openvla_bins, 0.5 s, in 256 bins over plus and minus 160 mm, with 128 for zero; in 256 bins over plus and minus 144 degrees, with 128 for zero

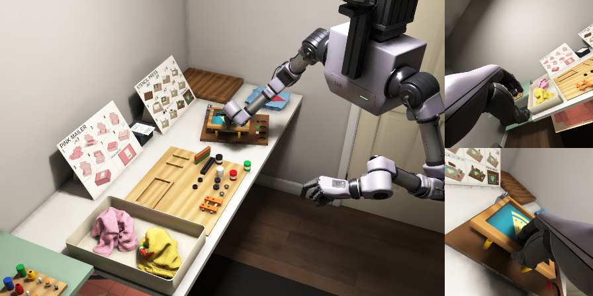R 29 -113 2479, -5 74 67, 7 -67 74, 11, tips 15 34 124, 22 60 126, 5 60 125, -12 43 55, -28 40 51. L 291 167 1543, -53 61 59, 82 56 16, 40, tips 15 -19 124, 23 -74 126, 5 -74 125, -11 -40 66, -27 -38 59. Base. Camera 1450, 1 -81 -59

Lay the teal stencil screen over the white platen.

127 134 132 128 129 127 1 128 128 128 128 128 128 128 128 128 128 128 128 128 128 128 128 128 128 128 128 128 106 128 128 128 128 128 128 128 128 128 128 128 128 128 128 128 128 128 128
